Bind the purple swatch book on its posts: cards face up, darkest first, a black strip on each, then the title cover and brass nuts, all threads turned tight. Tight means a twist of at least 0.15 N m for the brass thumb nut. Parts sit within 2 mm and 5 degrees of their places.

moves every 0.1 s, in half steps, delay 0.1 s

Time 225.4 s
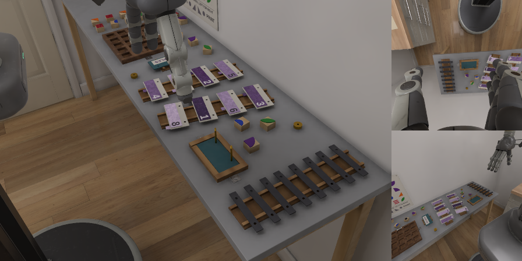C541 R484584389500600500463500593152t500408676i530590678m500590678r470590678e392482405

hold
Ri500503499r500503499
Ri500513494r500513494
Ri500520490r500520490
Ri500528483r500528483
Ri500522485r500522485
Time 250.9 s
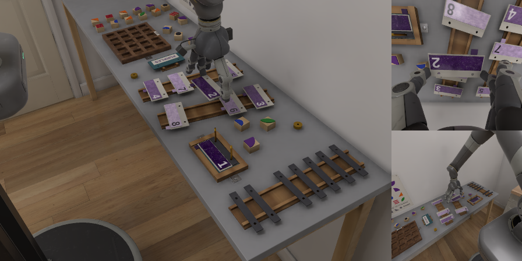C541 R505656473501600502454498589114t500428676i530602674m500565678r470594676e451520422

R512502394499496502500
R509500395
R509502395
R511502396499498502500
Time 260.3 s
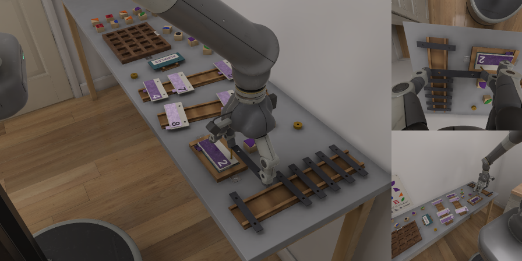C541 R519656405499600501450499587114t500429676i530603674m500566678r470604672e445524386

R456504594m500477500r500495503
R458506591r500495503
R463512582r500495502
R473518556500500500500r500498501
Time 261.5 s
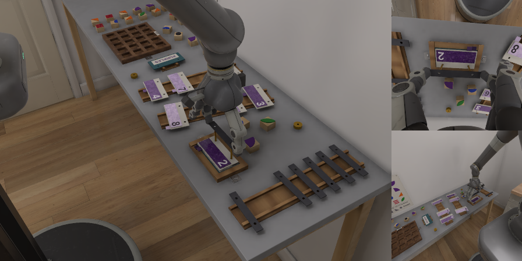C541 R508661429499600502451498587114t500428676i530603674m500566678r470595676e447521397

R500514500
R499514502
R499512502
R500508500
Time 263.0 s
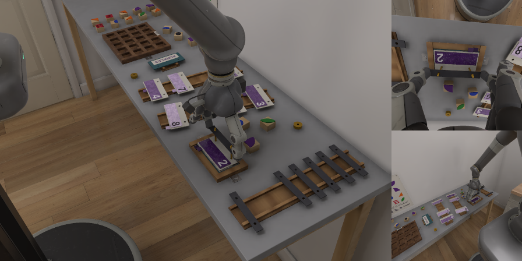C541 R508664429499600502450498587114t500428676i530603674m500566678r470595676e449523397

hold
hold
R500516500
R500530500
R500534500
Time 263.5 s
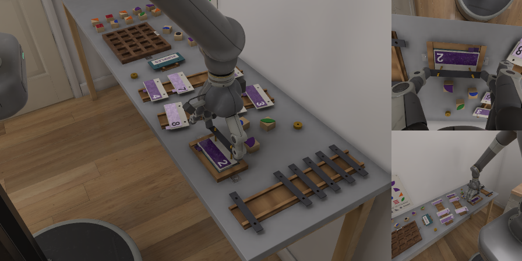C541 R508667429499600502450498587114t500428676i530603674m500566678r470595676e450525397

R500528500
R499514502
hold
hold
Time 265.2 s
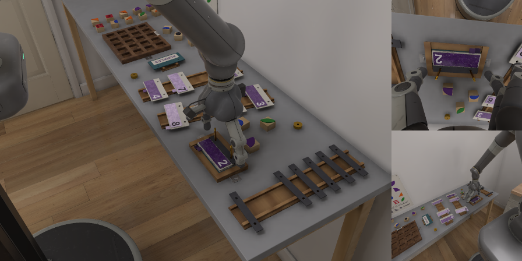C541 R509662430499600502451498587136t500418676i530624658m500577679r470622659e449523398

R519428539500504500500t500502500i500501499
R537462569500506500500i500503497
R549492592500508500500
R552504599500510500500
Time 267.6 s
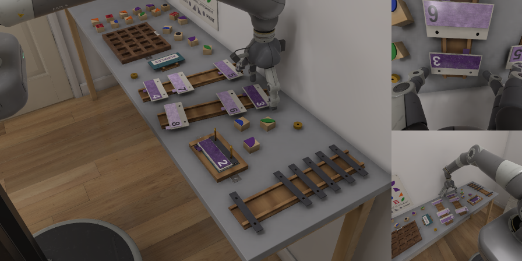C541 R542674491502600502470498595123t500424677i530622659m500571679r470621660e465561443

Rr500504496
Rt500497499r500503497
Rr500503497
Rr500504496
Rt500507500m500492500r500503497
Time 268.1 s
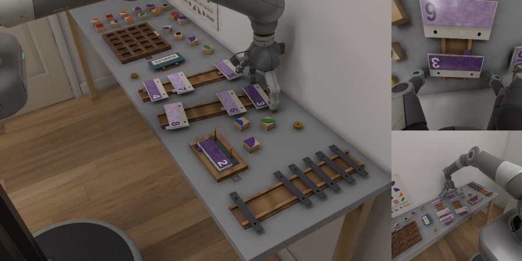C541 R542675491503600503470498595130t500422676i530624657m500576678r470622660e465561443

R500500500m500489500
Rt500510500m500495500
Rt500504501i500499501m500495501r500503498
Rt500510502i500493506m500484502r500499500
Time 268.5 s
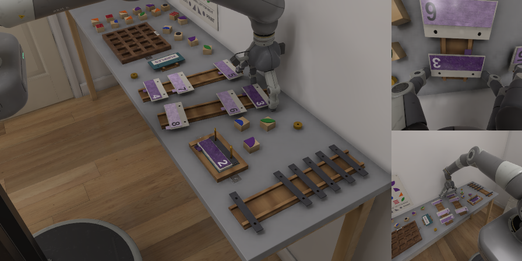C541 R542675491503600503470498595117t500429676i530624658m500569678r470622660e465561443

Rt500516502m500471501r500495504
R500492500t500518501i500492506m500471500r500492506
R500478500t500520500i500492506m500471499r500492506
R499454497500498500500t500521501i500492506m500471499r500492506
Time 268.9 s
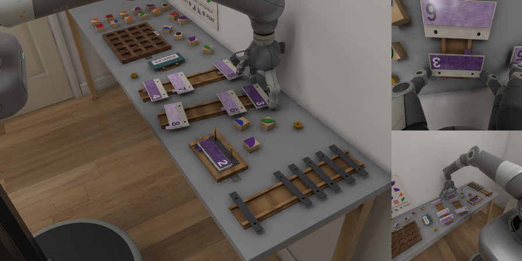C541 R542673491503600502470498595113t500429676i530615664m500566679r470615665e465560443

R498428492500496500500i500492505r500492505e494450478
R485424473500494500500t500520501i500492505r500492505
R472436445499494502500i500492505r500492505
R459458422500492504500t500520501i500492505m500472499r500492505
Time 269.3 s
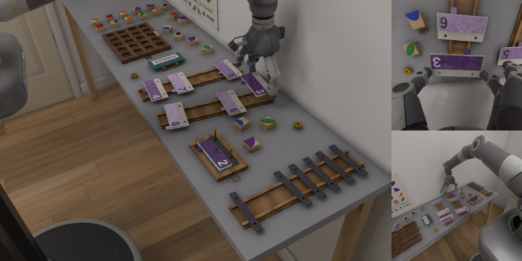C541 R539658485503600502466499594113t500429676i530606671m500566679r470605671e462545435

R452482411500492504500t500519501i500492504r500492504
R449498407499492502500
R449502407499492502500i500496502m500474500
R449502407498492503500t500518501i500496502r500496501
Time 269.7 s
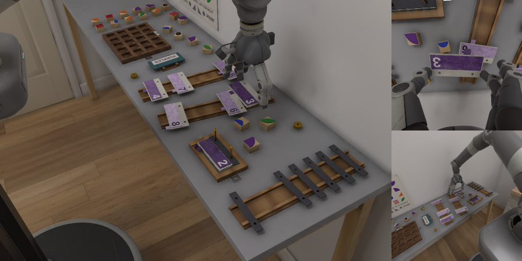C541 R528656465502600502460499592113t500429676i530598675m500566679r470597675e457531420

R452502406500492504500t500519501m500471499r500497501
R452502406501492503500
R449502407499492502500
R452504411499492502500
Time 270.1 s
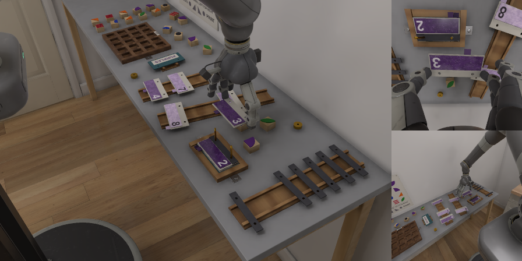C541 R516656444501600502455498589113t500429676i530595676m500566679r470595676e451522406

R457508418498494503500e475482447
R466514435498496503500
R480520459
R490518481
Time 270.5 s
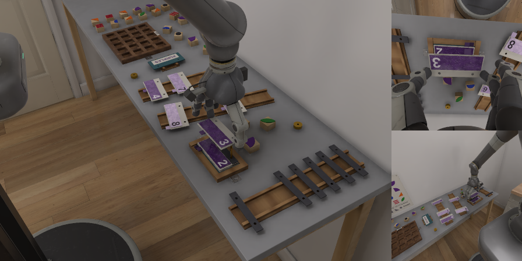C541 R509659430499600502451498587113t500429676i530595677m500566679r470595676e447520397

hold
hold
hold
R500500500502502501500
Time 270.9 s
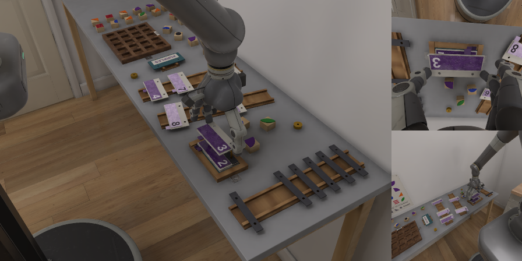C541 R508660429499600501452498587113t500429676i530595677m500566679r470595676e447521397

R501502498
R502508497502502501500
R501514498
R500516500
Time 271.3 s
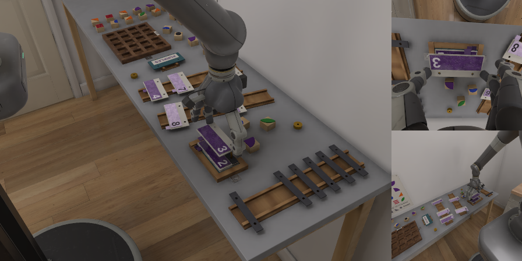C541 R508662429498600503453497588113t500429676i530595677m500566679r470595676e448522396

R500512500
R500506500
hold
hold
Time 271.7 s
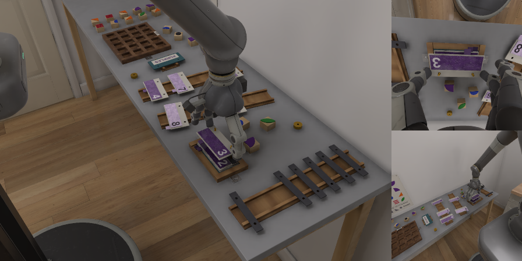C541 R508664429498600503453497588113t500429676i530595677m500566679r470595676e449523396

R499516502
R500532500
R500536500
R500528500
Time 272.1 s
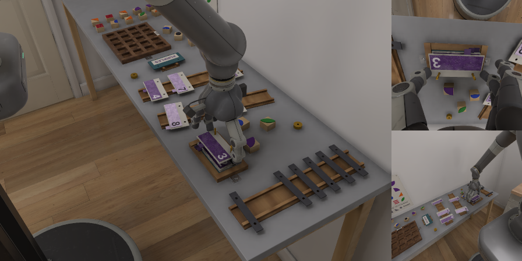C541 R508669429498600503453497588113t500429676i530595677m500566679r470595676e451527397

R498514499
R498504499
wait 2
Rt500510501m500485501
Rt500501500m500500501
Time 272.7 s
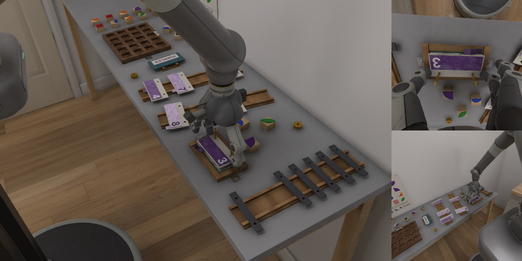C541 R508671429498600503453497588114t500429676i530595677m500566679r470595676e452528397

Rt500498500m500501500
Rt500497500m500502500
Rt500496501m500503500
Rt500493501i500509496m500509500r500509496
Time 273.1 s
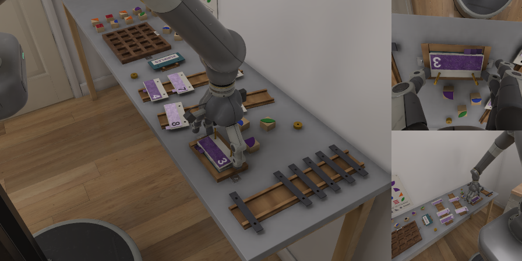C541 R508671429498600503453497588119t500426676i530595677m500569679r470595676e452528397

Rt500494500i500517491r500519490
Ri500518489m500506499r500520489
R500488500t500499499i500514490r500516489
R500468500i500512491r500512491
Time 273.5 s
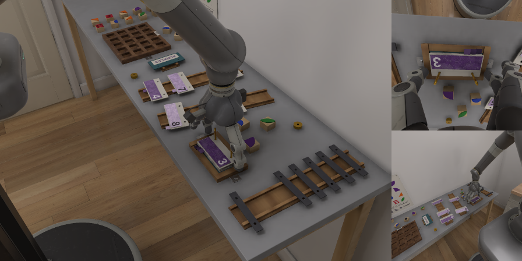C541 R508671429498600503453497588133t500421676i530611668m500577679r470614666e451527397

R499444497i500511491r500505496
R502424492i500508493r500509492
R508430470i500505496r500505496
R514458434r500504496
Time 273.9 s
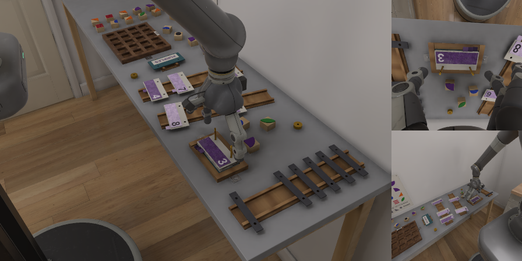C541 R509658428499600503453497588134t500420676i530623658m500578678r470621660e445519395

R518486411500502500500t500499500
R523498403
R523502403500502500500
R522504404
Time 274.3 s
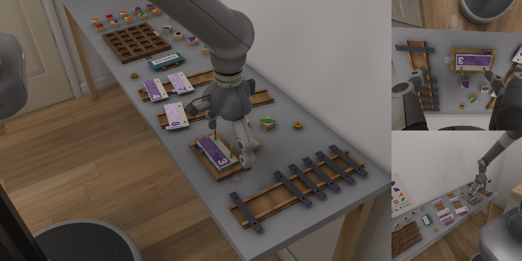C541 R513654408499600503454497589135t500420676i530625657m500578678r470624657e442520385

R520510403497502501500
R520518403e499532458
R518530416498502499500
R515546437
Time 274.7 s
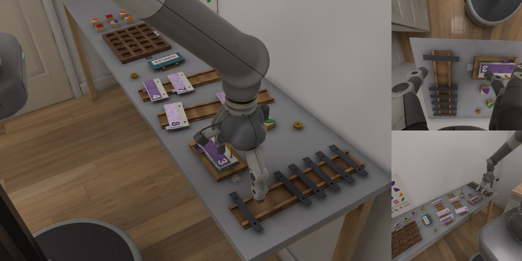C541 R517657387499600502455497589135t500419676i530625657m500578678r470625657e442527376

R510550462
R503544486
R499526497
R498510499
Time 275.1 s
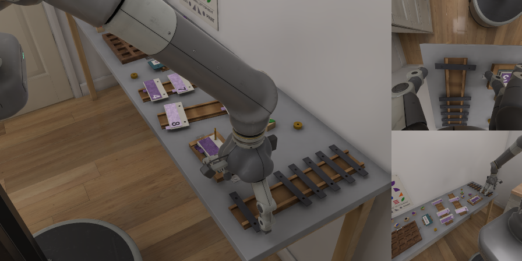C541 R518667380499600502455498589135t500419676i530625657m500578678r470625657e444534374

hold
hold
R501516503t500501500m500499500
R501532503t500505501i500499501m500494501r500498502
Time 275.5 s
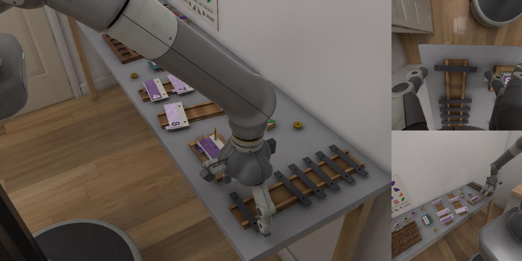C541 R518669380499600502455498589135t500420676i530625657m500578678r470625657e445535374

R500536500t500501500i500500499m500499500r500501500
R500526500t500504501i500499500m500495501r500499501
R500512500t500499500i500501499m500502500r500500499
Rt500499500i500503497
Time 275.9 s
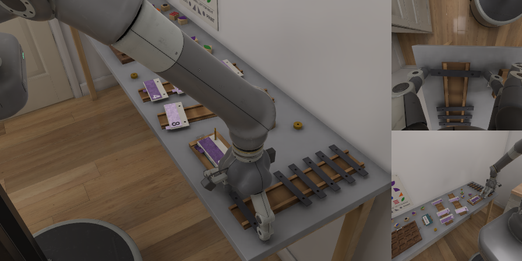C541 R519675380499600502455498589128t500422676i530620661m500574679r470622659e447539373

Rt500499499i500503497m500502499r500504496
Ri500505496r500505496
Rt500505500i500504496m500497500
Rt500512500m500489500
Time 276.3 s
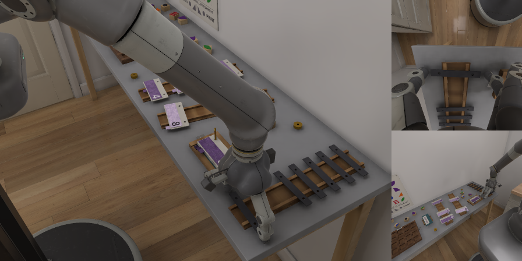C541 R519675380499600502455498589127t500423676i530621660m500574678r470624658e447539373

Rt500503501i500503497m500496501r500501499
Rt500506501i500501499m500491501r500497502
Rt500498500i500504496m500497500r500499500
Rt500504501i500502498m500488501r500496503
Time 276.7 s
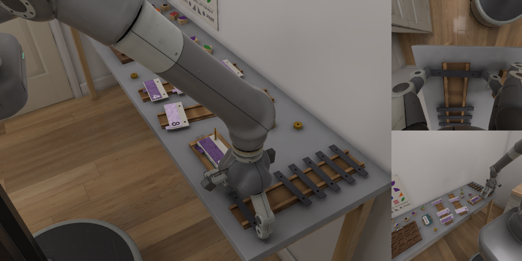C541 R519675380499600502455498589117t500427676i530619662m500568679r470622659e447539373

Rt500510502i500498501m500482501r500493505
Rt500513502i500495504m500481501r500492506
R500498500t500516501i500494504m500480500r500492506
R500486500i500496503r500492505
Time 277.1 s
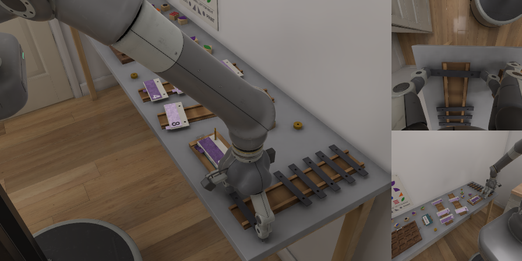C541 R519674380499600502455498589114t500428677i530610669m500566679r470614665e447538373

R499466502i500498502r500492505
R498438508500498500500m500479500r500492505
R495418520
R489428551500498500500i500498501m500478500r500494504
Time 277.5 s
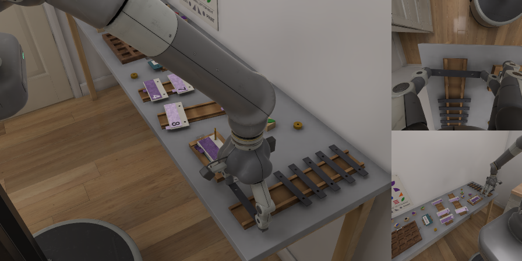C541 R518660383500600501454499589114t500429676i530609670m500566679r470605670e443530375

R481452581i500496502r500494504
R477478602499498502500r500493504
R476494606i500496502r500493504
R475502608502498501500t500514501i500495503r500494503e511486541
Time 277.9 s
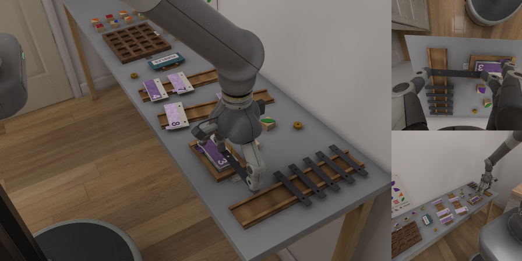C541 R514656402499600501453499588114t500429676i530604672m500566679r470599674e442521385

R476504606502496501500e511490541
R478508600i500496502e514494545
R480512592500498500500e515498543
R485518563
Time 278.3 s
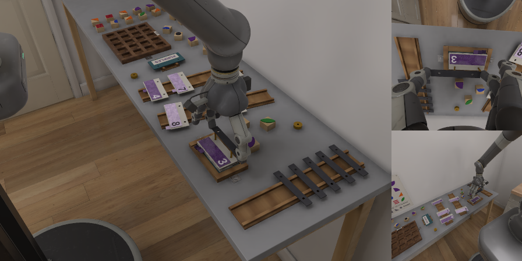C541 R509658425499600501451499587114t500428676i530599675m500566679r470595676e445519395

R492520535i500498501
R497514514
hold
hold
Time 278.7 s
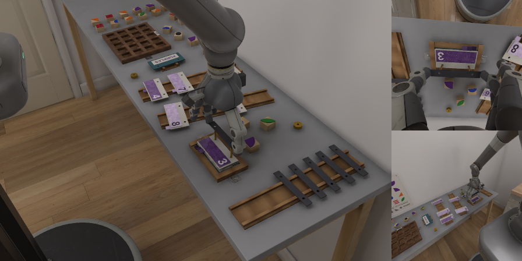C541 R508661430499600501451499587114t500428676i530597676m500566679r470595676e447521397

hold
R501502498
R501504498502500501500
R499510497
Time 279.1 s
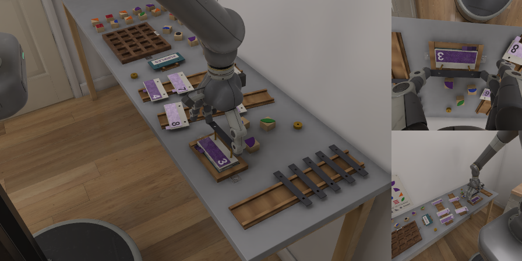C541 R508661429499600502451498587114t500428676i530597676m500566679r470595676e447521397

R498514499
R500516500
R500512500
R500506500
